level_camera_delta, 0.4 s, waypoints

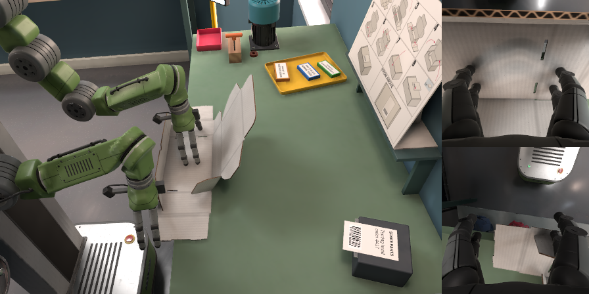R -248 777 501, -8 99 -7, -17 6 98, 126, tips 19 -74 147, 18 74 146, -18 74 146, -18 -74 147. L -152 797 791, 12 99 0, 1 0 100, 126, tips 18 76 146, 18 -76 145, -18 -74 147, -18 74 147. Base. Camera 1633, -6 72 69, 100 8 0

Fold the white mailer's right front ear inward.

R550500530498520500500t500501500i500500500m500500501r500500500 L498513498500501500494t500482506i500510504m500500500r500500500 B500500500
